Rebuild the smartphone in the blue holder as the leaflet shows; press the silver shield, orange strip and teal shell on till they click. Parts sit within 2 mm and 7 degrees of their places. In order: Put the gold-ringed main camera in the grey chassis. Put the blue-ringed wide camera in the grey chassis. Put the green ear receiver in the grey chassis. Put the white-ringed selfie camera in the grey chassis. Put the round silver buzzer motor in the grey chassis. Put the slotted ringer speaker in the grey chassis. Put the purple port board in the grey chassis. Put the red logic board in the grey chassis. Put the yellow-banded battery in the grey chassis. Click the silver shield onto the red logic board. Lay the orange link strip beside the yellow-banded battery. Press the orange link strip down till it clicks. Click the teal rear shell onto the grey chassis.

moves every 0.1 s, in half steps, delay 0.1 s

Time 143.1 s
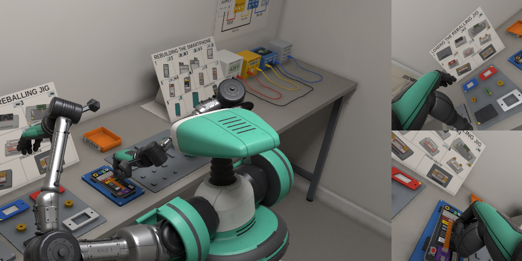C530 R467748594480597512434478571007t519537608i516570629m505547597r490540566l478539560e553676623 L425689526500600499576499435096t515512623i521394624m504394625r487393622l472396602e449690442

Rt496454516i506535496m501556528
Rt498470501i506522495m502537508
Rm501518500
Ri502506498
hold
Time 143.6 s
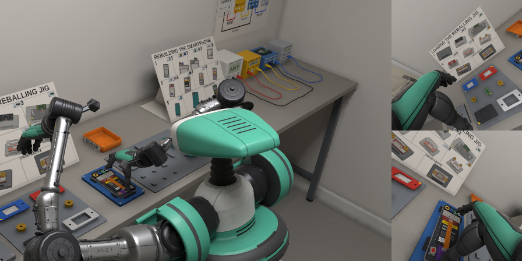C530 R467748594480597512434478571096t515488623i523602626m506605625r490540566l479539560e553676623 L425689526500600499576499435096t515512623i521394624m504394625r487393622l472396602e449690442

hold
R505490506500504500500t500502501i500499500m500497500
R513480517500510500500t500508501i500493500m500491500
R529468539498522498500t500511501i500490500m500488500e530482503
R545464560496534496500t500513501m500488500e542482506
R558474575495544494500i500492499m500489500e549492514
